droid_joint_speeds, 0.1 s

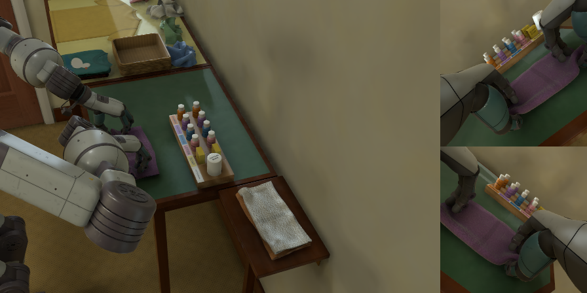R joints 90 38 -112 131 9 -83 101, 508 -21 25, 12 0 -99, 98 14 12, 26, tips 21 33 153, 30 78 155, 6 80 154. L joints 37 55 -53 136 6 -71 63, 494 159 24, 10 -1 -99, -99 14 -10, 27, tips 21 -33 153, 30 -80 155, 6 -81 155. Torso joints 490. Base. Camera 379 -1128 1134, 26 68 -68, 94 -33 3

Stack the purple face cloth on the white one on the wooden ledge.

[-0.01, 0.00, 0.00, -0.02, -0.07, -0.01, 0.00, 0.85, 0.001, 0.019, 0.001, 0.000, -0.018, 0.000, 0.000, -0.013, 0.000, -0.01, -0.02, 0.00, -0.02, -0.08, 0.04, 0.01, 0.84, -0.001, -0.011, 0.000, 0.000, 0.018, 0.001, 0.000, 0.013, 0.001, 0.000, 0.000, 0.000, 0.00]
